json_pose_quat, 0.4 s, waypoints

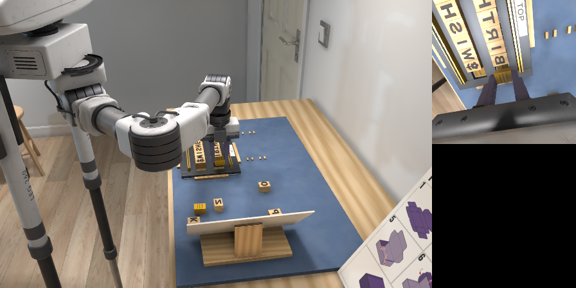R 567 122 62, 0 0 -100, 96 29 0, 29. Base. Camera 744 -839 677, -16 85 -50, 98 18 -3
{"arm": {"position": [0.567, 0.122, 0.062], "rotation": [0.001, 0.597, 0.802, -0.001], "gripper": 0.029}, "base": [0.000, 0.000, 0.000]}

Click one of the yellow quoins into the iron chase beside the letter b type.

{"arm": {"position": [0.566, 0.121, 0.055], "rotation": [0.000, 0.595, 0.804, 0.001], "gripper": 0.000}}
